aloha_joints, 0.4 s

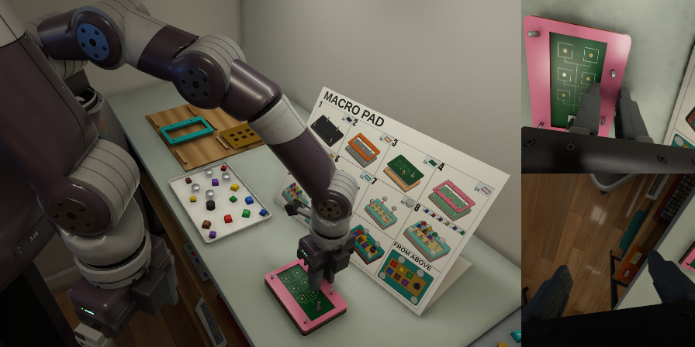R joints 0 10 18 130 0 22 17, 327 -190 242, -1 0 -100, 30 95 0, 94. L joints -14 72 20 46 -1 42 -38, 557 65 29, -1 1 -100, 80 61 0, 22. Torso joints 861. Base. Camera 501 -426 683, -10 77 -63, 99 12 -1
[-0.248, 1.256, 0.356, 0.804, -0.014, 0.740, -0.662, 0.23, 0.002, 0.178, 0.317, 2.268, 0.002, 0.387, 0.300, 1.00, 0.861, 0.000, 0.000, 0.000]

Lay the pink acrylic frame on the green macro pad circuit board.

[-0.251, 1.258, 0.359, 0.804, -0.028, 0.731, -0.649, 0.38, 0.003, 0.180, 0.317, 2.266, 0.003, 0.388, 0.299, 1.00, 0.861, 0.000, 0.000, 0.000]
